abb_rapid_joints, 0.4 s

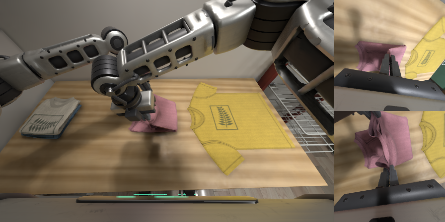R joints 102 -8 -107 96 -88 83 -77, 339 73 932, 18 -18 -97, -1 -98 18, 4. L joints 75 36 -79 95 89 -77 -122, 467 77 932, 1 -34 -94, 2 -94 34, 4. Torso joints 421. Base. Head 0 54. Camera 113 0 1284, 58 0 -81, 0 -100 0
T_ROB_R: MoveAbsJ [101.7,-8.5,-107.1,96.4,-87.9,82.9,-77.3], vmax, fine, tool0;
T_ROB_R: g_MoveTo 4.2;
T_ROB_L: MoveAbsJ [75.2,35.6,-78.5,95.0,88.6,-76.9,-122.0], vmax, fine, tool0;
T_ROB_L: g_MoveTo 4.5;
Set_torso [420.9];
Set_base [0.0,0.0,0.0];
Set_head [0.1,54.4];

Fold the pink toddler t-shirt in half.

T_ROB_R: MoveAbsJ [97.7,-15.2,-110.1,88.1,-89.0,82.6,-78.1], vmax, fine, tool0;
T_ROB_R: g_MoveTo 4.0;
T_ROB_L: MoveAbsJ [69.8,40.6,-77.5,95.0,89.2,-71.7,-128.6], vmax, fine, tool0;
T_ROB_L: g_MoveTo 4.2;
Set_base [-0.1,0.0,0.0];
